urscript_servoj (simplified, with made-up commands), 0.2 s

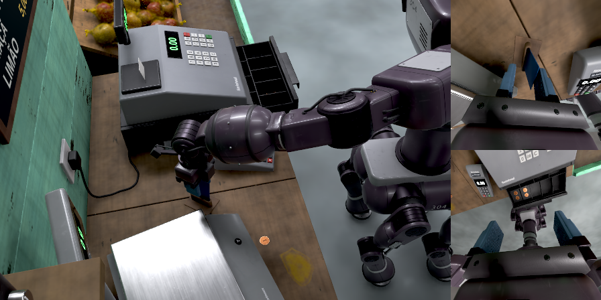R joints 112 44 -62 78 -77 111 -118, 644 -64 404, 0 -1 -100, 0 -100 1, 94. L joints 93 50 -96 52 109 -72 -16, 788 325 63, 1 -1 -100, -56 -83 1, 36. Torso joints 218. Camera 671 1052 1007, 3 -66 -75, -100 4 -8
right: servoj([1.9477, 0.7714, -1.0734, 1.3545, -1.3386, 1.9291, -2.0588])
right: rq_move(0)
left: servoj([1.6244, 0.8691, -1.6841, 0.8989, 1.9002, -1.2516, -0.2801])
left: rq_move(157)
set_torso([0.218])

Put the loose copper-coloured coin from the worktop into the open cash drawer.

right: servoj([1.9482, 0.7727, -1.0727, 1.3568, -1.3379, 1.9293, -2.0574])
left: servoj([1.6520, 0.8855, -1.7024, 0.9192, 1.9166, -1.2603, -0.2751])
